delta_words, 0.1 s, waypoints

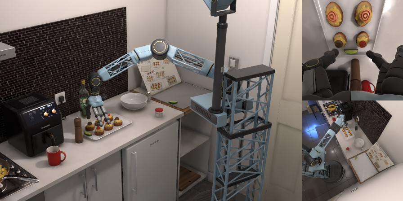R -382 1245 2401, -8 99 -6, 70 1 -72, 84, tips 0 -55 176, 30 124 157, 0 53 178, -30 124 157. Camera 1354, 0 42 91, 100 0 0

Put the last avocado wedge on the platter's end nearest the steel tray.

R right 40 up 20 away 20 cw 5 tipright 1 open 1t500500500i500500500m500500500r500499501
